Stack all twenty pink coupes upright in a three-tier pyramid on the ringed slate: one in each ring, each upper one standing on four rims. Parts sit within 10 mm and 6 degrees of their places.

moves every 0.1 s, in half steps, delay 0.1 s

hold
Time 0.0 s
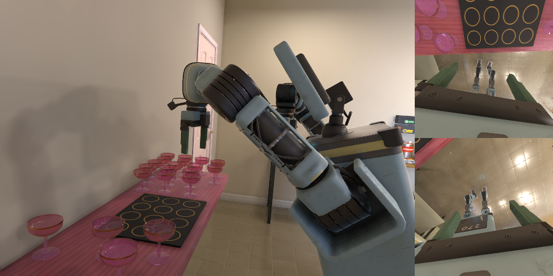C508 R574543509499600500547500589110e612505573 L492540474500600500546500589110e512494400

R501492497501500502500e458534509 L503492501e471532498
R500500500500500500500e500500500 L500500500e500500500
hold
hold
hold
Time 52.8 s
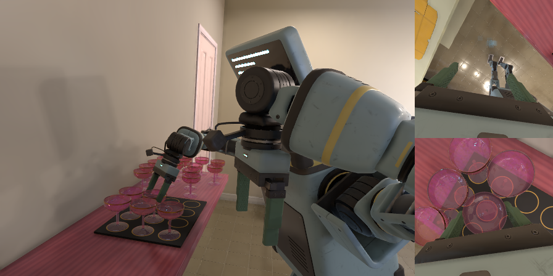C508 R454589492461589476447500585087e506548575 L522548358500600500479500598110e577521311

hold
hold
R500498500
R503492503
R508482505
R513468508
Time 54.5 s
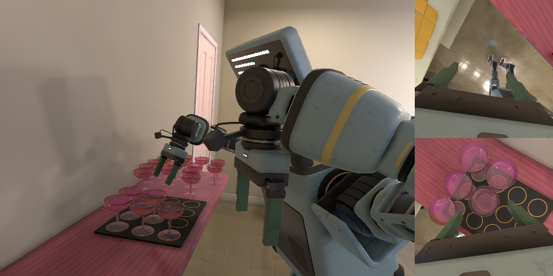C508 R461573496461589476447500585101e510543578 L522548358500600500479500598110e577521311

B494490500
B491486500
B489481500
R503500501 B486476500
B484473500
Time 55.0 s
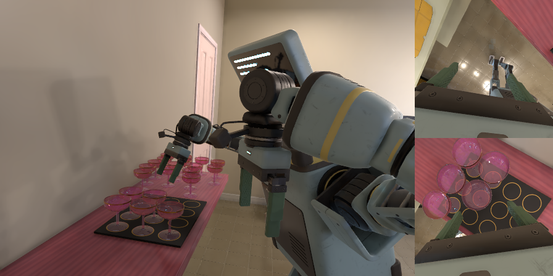C508 R464573506461589476447500585101e513543588 L525548367500600500479500598110e580521321

B482470500
B480468500
B479466499
B479464499
B478464500
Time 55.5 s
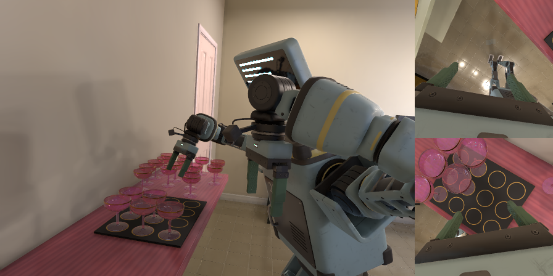C508 R472573526461589476447500585101e520543608 L532548388500600500479500598110e587521341

B479464500
B479465500
B480467500
B481469500
B483472500
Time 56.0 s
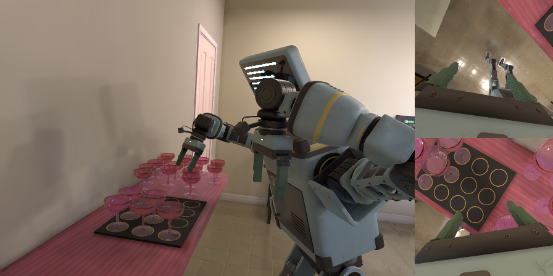C508 R479573548461589476447500585101e527543629 L539548409500600500479500598110e594521362

B486476500
B488480500
B490484500
B493489500
B496494500
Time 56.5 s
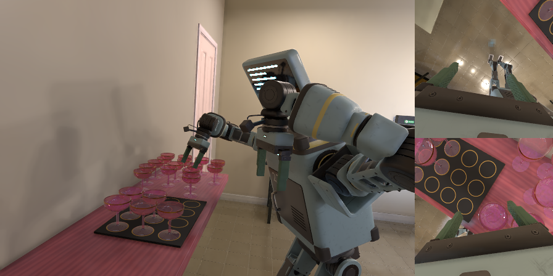C508 R483573559461589476447500585101e531543641 L543548421499600500479500598110e598521374

hold
hold
hold
hold
hold
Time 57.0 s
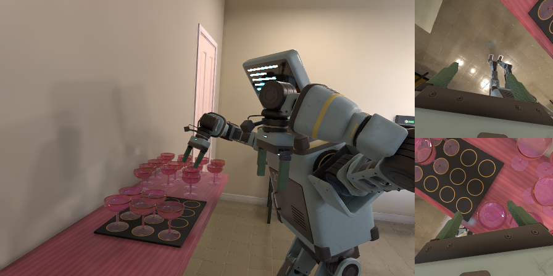C508 R483573559461589476447500585101e532543641 L543548421500600500479500598110e598521374

R505508507500496500500
R509516514500494500500
R517528524500490500500
R521534529500488500500
R518530525
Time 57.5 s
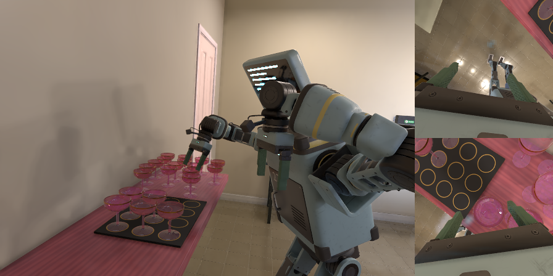C508 R486579564463589474442500581101e538546646 L543548421500600500479500598110e598521374

R512520517500496500500
R505510509
hold
hold
R500500500
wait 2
R494516496
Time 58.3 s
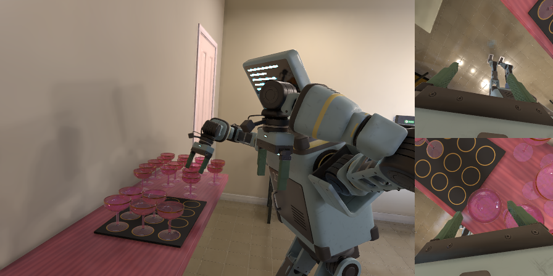C508 R488582566463589473440500580101e542547648 L543548421500600500479500598110e598521374

R489532493
R487538492
R487532492
R491524493
R496514495498500501481
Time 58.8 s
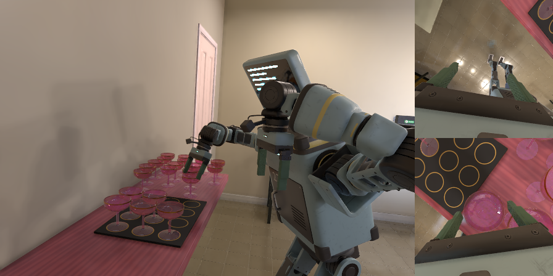C508 R485590565463589473440500580101e539549647 L543548421500600500479500598110e598521374

R497508499
hold
hold
hold
R498502501502500499493
R497502499502500499504
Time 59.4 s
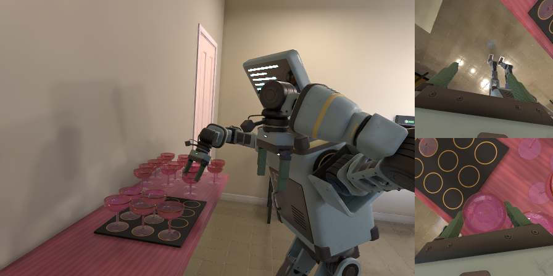C508 R484591564463589473440500580088e539549647 L543548421500600500479500598110e598521374

hold
R500502500500500500500
hold
hold
R499490498
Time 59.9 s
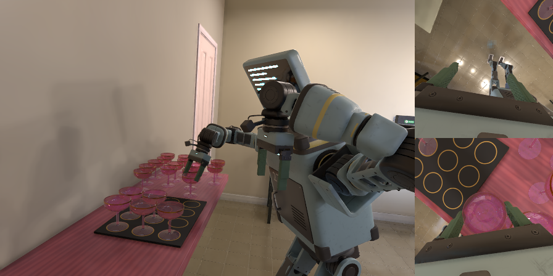C508 R484591564463589473440500580088e539549647 L543548421500600500479500598110e598521374

R498474494
R497456480
R498446460
R497448433500502500500e439474454
R495460410500504500500
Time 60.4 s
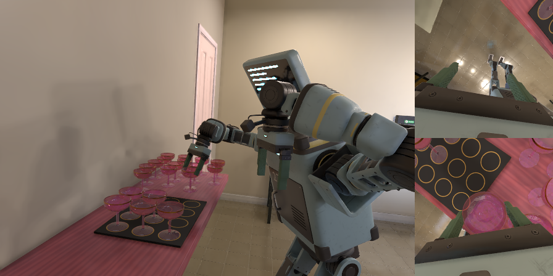C508 R484580555464589473440500580088e530546640 L543548421499600500479500598110e598521374

R496474400501504502500
R496486395501504502500
R495490393500506500500
R495494393498506501500e439484403
R494498394498504501500e449486401
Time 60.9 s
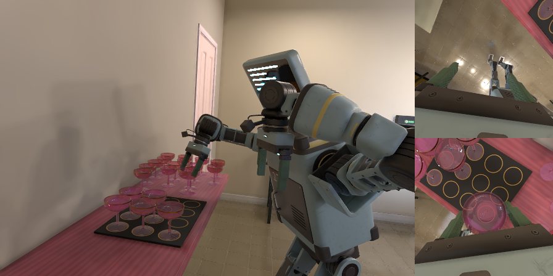C508 R482576526462589475445500583088e509541615 L543548421500600500479500598110e598521374

R491502393498504501500e456488397
R492510395500504500500e464494394
R492514396e473500397
R492516403e482502404
R493516415499502503500
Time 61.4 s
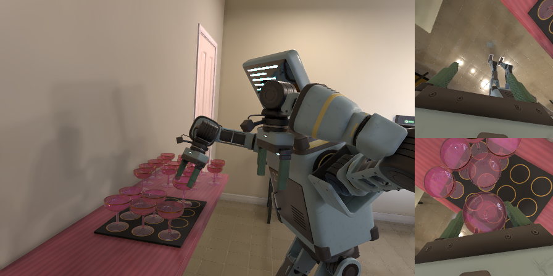C508 R479578497462589476447500585088e500539586 L543548421499600500479500598110e598521374

R495512440
R498506465
R499502485
hold
hold
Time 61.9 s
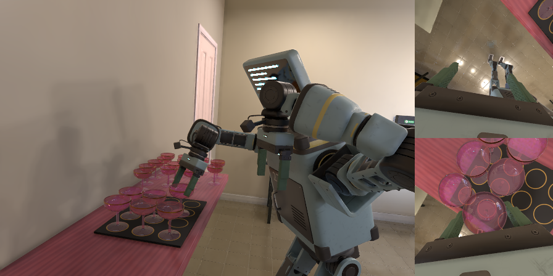C508 R478580488461589476448500585088e499540577 L543548421500600500479500598110e598521374

hold
hold
R497510499
R494522496
R492528496
R494526496
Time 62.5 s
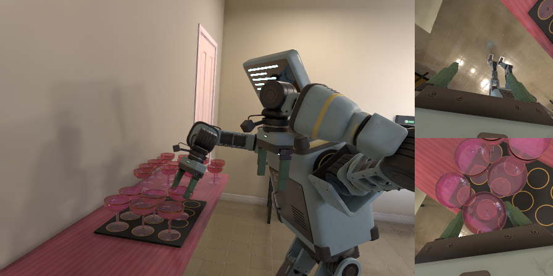C508 R477584487461589476448500585088e499543576 L543548421500600500479500598110e598521374

R497524497
R500520500
R500512500
R500506500
hold
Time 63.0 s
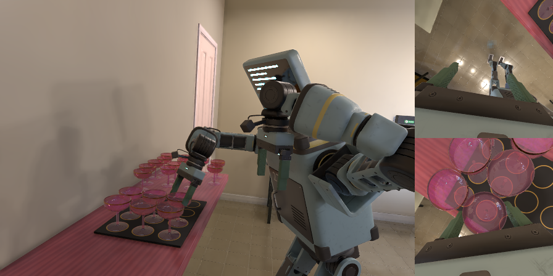C508 R477589487461589476448500585088e499545576 L543548421499600500479500598110e598521374

hold
R500502500499500498513
hold
hold
hold
R503494501
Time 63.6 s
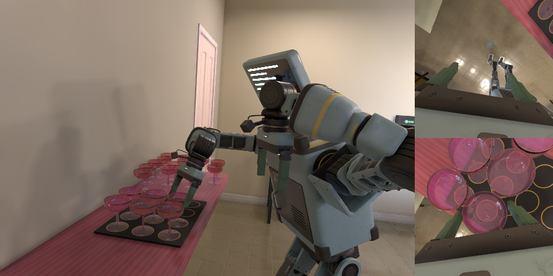C508 R477589487461589476448500585101e499546576 L543548421500600500479500598110e598521374

R506482506
R507468519e502476516
R502454535
R493450556
R474456575
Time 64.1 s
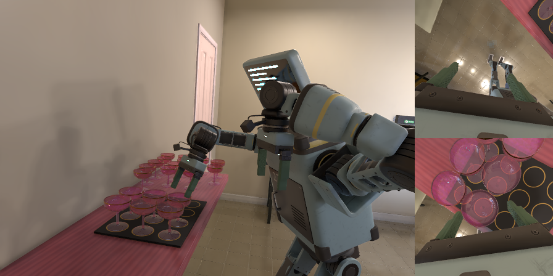C508 R477579495461589476448501585101e500540584 L543548421499600500479500598110e598521374

R460468589502500499500
R453478594e519494582
R449488593e523500581
R444498593e525506576
R442506593
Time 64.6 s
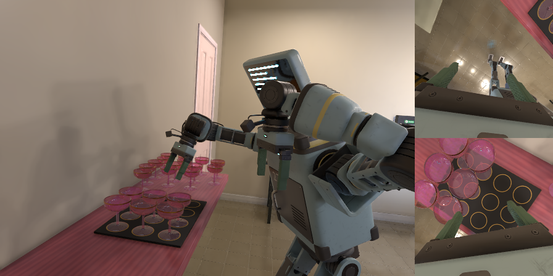C508 R465574520461589476448500585101e505540606 L543548421499600500479500598110e598521374

R442510591
R441512589500500500500
R441514589
R441514589
R441514589500500500500e521508535
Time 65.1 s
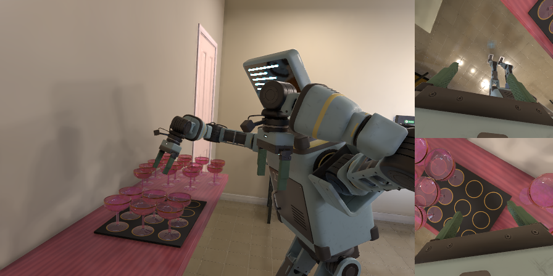C508 R448577546461589476447500585101e512545620 L543548421500600500479500598110e598521374

R439512590e519504529
R439512590e514506522
R444514586e510508516
R448514579e505508507
R459508562e503504503
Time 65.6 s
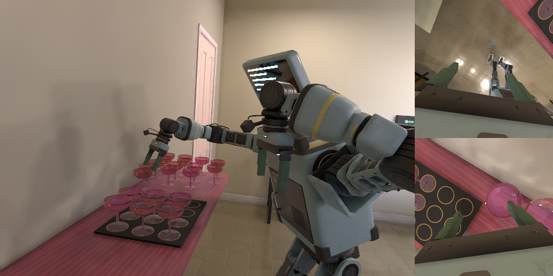C508 R434581568462589476447500585101e516546625 L543548421500600500479500598110e598521374

R473506542
R485504523
R495500508
hold
hold
hold
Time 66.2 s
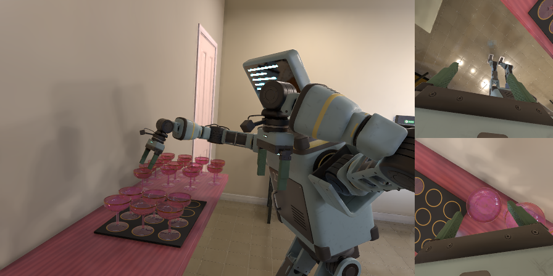C508 R429582577461589476448500585101e516547626 L543548421500600500479500598110e598521374

hold
R492514495
R486528490
R485536488
R486532490
R490522495
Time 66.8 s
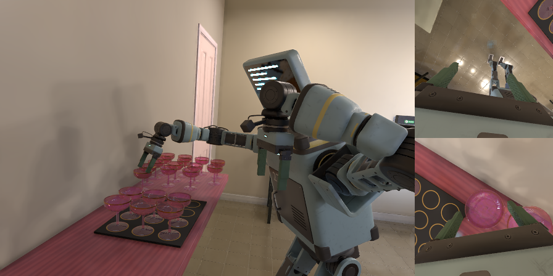C508 R426588575461589476448500585101e514550623 L543548421500600500479500598110e598521374

R495514498500500500481
R497508497
hold
hold
hold
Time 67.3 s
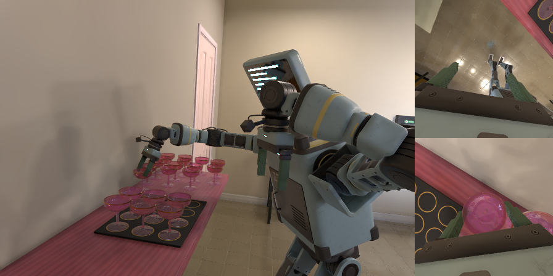C508 R425590574461589476448500585087e513551622 L543548421499600500479500598110e598521374

R498502501500500500493
R498502501500500500504
hold
R500502500
hold
R500500500
R499488498
R501474496
R503454480
R512446462
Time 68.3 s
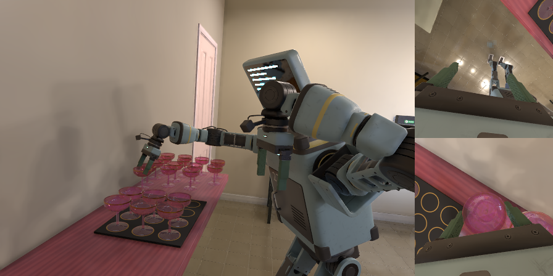C508 R425585572461589476448500585087e513549621 L543548421500600500479500598110e598521374

R517452436e488474479
R524468415e483478470
R526482401e480486463
R526494397e475492454
R525504393e475496449
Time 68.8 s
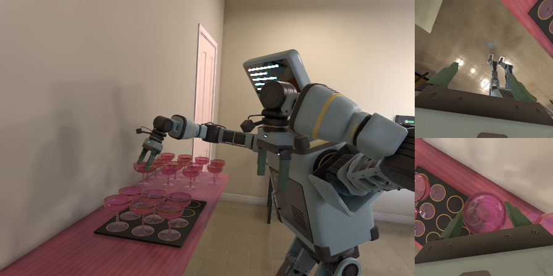C508 R431577549461589476448500585087e508544612 L543548421500600500479500598110e598521374

R523514394e475500443
R518516402e477502442
R516516415e480504445
R512514438e488504460
R508506463
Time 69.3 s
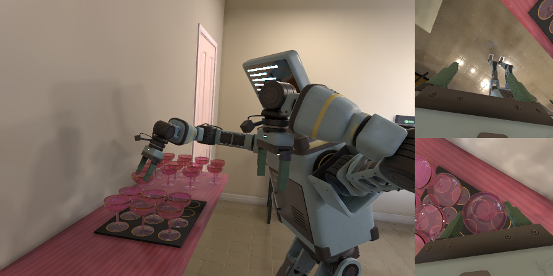C508 R435581524461589476447500585087e502544598 L543548421500600500479500598110e598521374

R505504485
hold
R500498500
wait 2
R501512496
R498524490
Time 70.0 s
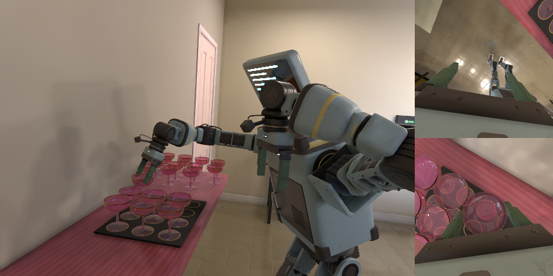C508 R436582522461589476447500585087e502545596 L543548421500600500479500598110e598521374

R499528492
R500522494
R501516497
R500510500
hold
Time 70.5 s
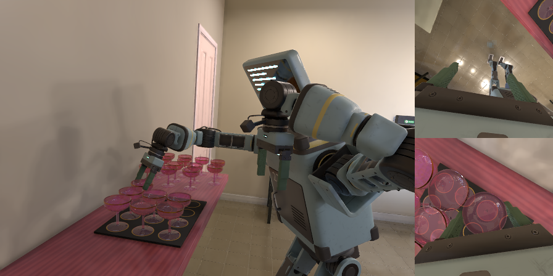C508 R436588520462589476447500585087e501548595 L543548421500600500479500598110e598521374

hold
hold
R500500500500500500513
hold
hold
hold
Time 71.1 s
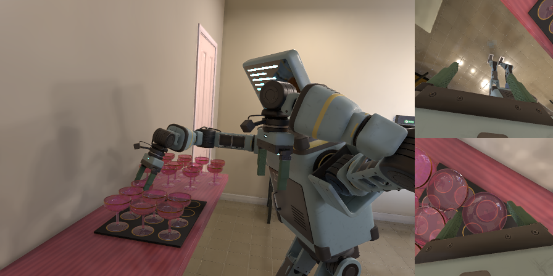C508 R436588520461589476447500585100e501548595 L543548421500600500479500598110e598521374

R503494503
R507484508
R516468520
R527454539
R535452562
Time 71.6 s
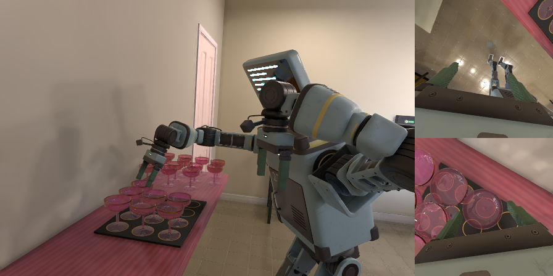C508 R439582525461589476447500585100e503545601 L543548421500600500479500598110e598521374

R537464584e534482581
R536476600
R536486604
R531494604
R525496604
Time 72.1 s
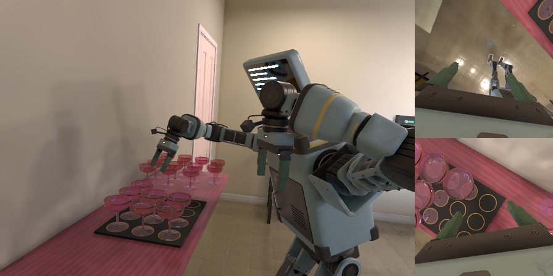C508 R450576551461589476447500585100e515544624 L543548421500600500479500598110e598521374

R520504608
R517512606e562504567
R515516607
R515516605
R513518602
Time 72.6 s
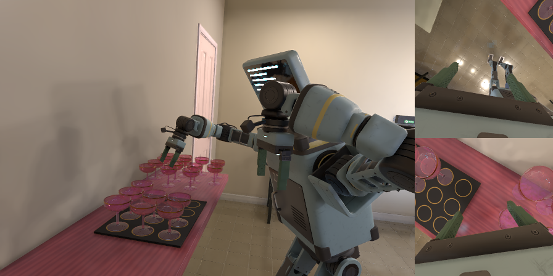C508 R455579581461589476447500585100e533546642 L543548421499600500479500598110e598521374

R512518593
R510514575
R505510549
R501506527
hold
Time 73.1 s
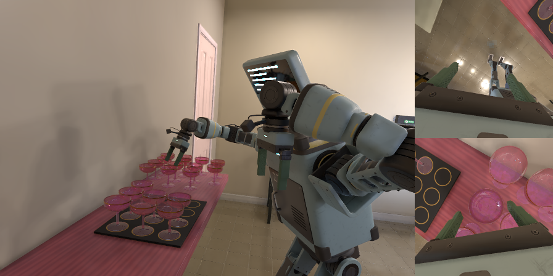C508 R457582599461589476447500585100e544548649 L543548421499600500479500598110e598521374

hold
hold
hold
hold
R494514496
R487528492
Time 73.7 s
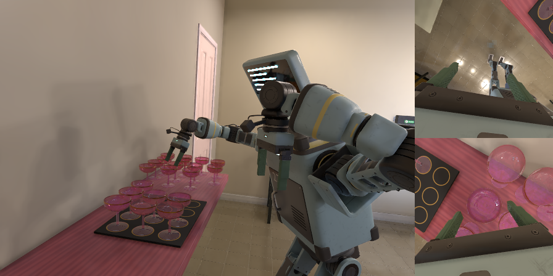C508 R457583599461589476448500585100e543548649 L543548421499600500479500598110e598521374

R484534491
R486530490
R491524493
R494514496500500500481
R497506499
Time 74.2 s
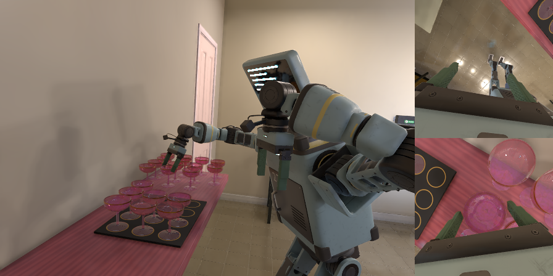C508 R453590597461589476447500585094e540550647 L543548421500600500479500598110e598521374

hold
R500502500
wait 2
R499490498
R501478496
R503458484e492484495
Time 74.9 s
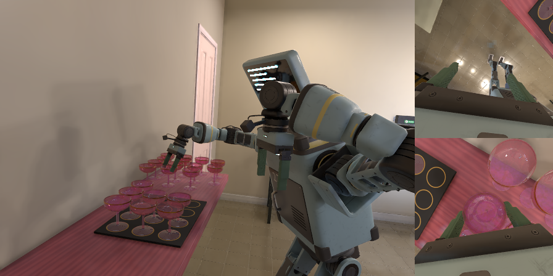C508 R453588596461589476447500585086e540550647 L543548421500600500479500598110e598521374

R507446468
R510448445
R513462425
R516474409
R518484404
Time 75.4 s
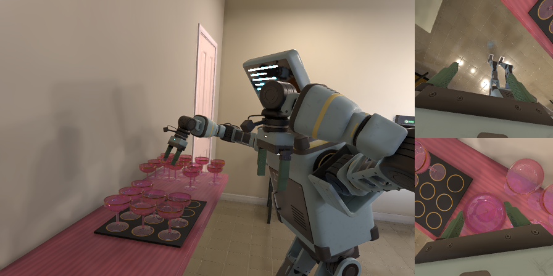C508 R457577579462589476447500585086e533546642 L543548421500600500479500598110e598521374

R520490401e454488461
R520494401e456486461
R516500403
R511502402
R508508399
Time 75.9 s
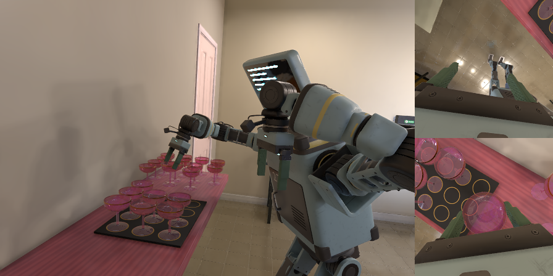C508 R461576552462589476447500585086e519544629 L543548421500600500479500598110e598521374

R504512399
R501516402e453496428
R501516404e458494426
R500514411499500503500
R498514424
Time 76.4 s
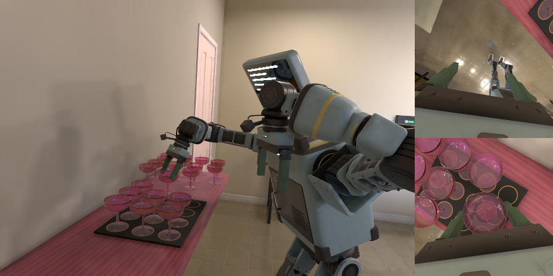C508 R461580525461589476448500585086e507543609 L543548421499600500479500598110e598521374

R500512447
R500506470
R502502487
hold
R500498500
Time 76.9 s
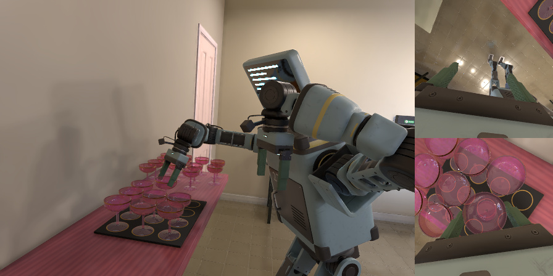C508 R461582517461589476447500585086e504544602 L543548421500600500479500598110e598521374

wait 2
R496512495
R491524493
R491528493
R496522495
R499516498
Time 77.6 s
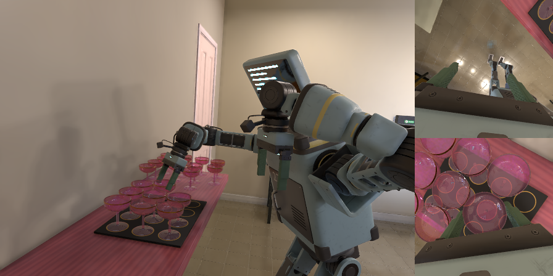C508 R459587515461589476447500585086e503547601 L543548421500600500479500598110e598521374

R500508500
hold
hold
hold
R500500500500500500515
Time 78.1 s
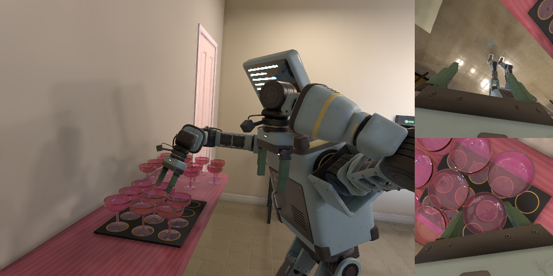C508 R459588515461589476447500585086e503548601 L543548421500600500479500598110e598521374

hold
hold
hold
R503496503
R507484508
R516470522
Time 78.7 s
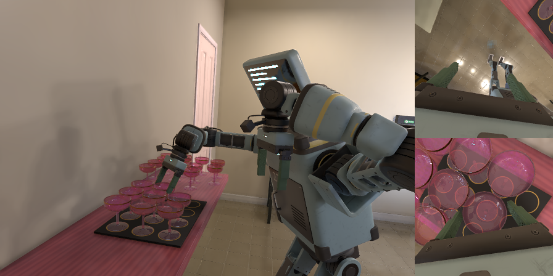C508 R459588515461589476447500585101e503547602 L543548421500600500479500598110e598521374

R528458543e518474543
R537458567
R540466586
R539480596
R537486602
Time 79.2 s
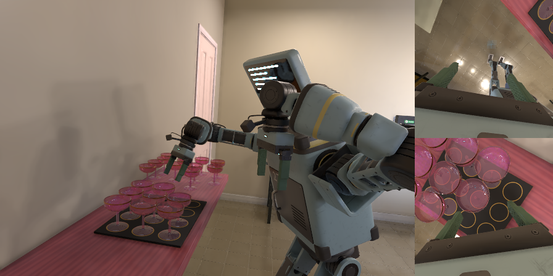C508 R468578532461589476447500585101e512543620 L543548421500600500479500598110e598521374

R536492604
R533496603501500497500
R529500604
R527506605
R527512605
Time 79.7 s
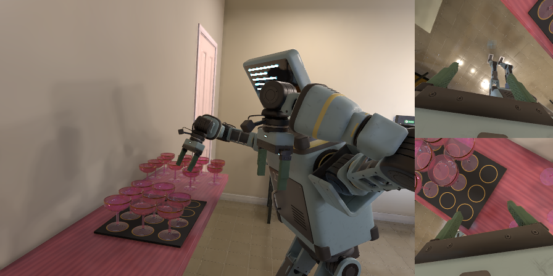C508 R478577561461589476447500585101e534546643 L543548421500600500479500598110e598521374

R527516605
R525516599
R523516592
R518514572
R511510547
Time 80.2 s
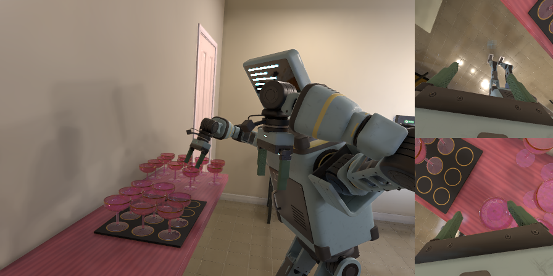C508 R485581588461589476447500585101e560547655 L543548421499600500479500598110e598521374

R507506525
hold
hold
hold
R498500501
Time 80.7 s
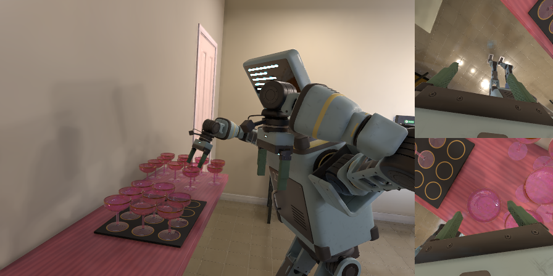C508 R487582593461589476447500585101e563547656 L543548421500600500479500598110e598521374

hold
hold
hold
R494516496
R487530492
R484534491
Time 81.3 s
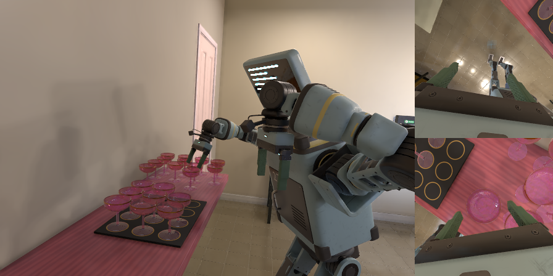C508 R486584592461589476447500585101e562547656 L543548421499600500479500598110e598521374

R487532492
R491524493
R494514496500500500481
R497506499
R497504499
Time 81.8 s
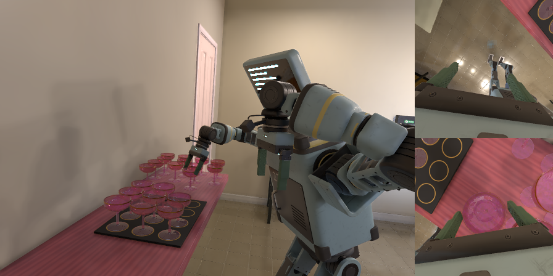C508 R482591590461589476447500585090e559548655 L543548421500600500479500598110e598521374

hold
R500502500
R500502500500500500492
hold
hold
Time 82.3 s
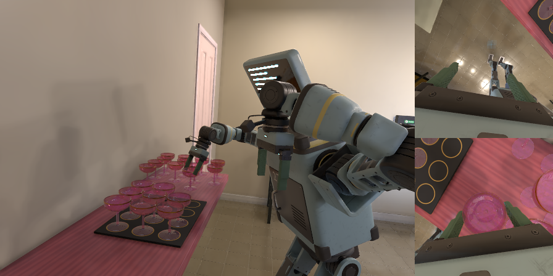C508 R482591590461589477448499585088e559548655 L543548421500600500479500598110e598521374

hold
R499488498
R500474494
R499454479
R502444459
R505450430
